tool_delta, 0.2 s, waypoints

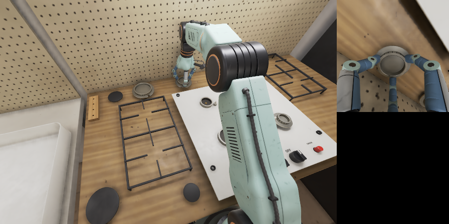R 85 499 606, 0 100 0, -85 0 -52, 60, tips 0 -39 147, 33 18 146, -33 19 147. Base. Head -17 53. Camera 1349, 0 79 61, 100 0 0

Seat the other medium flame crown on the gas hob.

R501501485500500502485t500522493i470484487m529483487
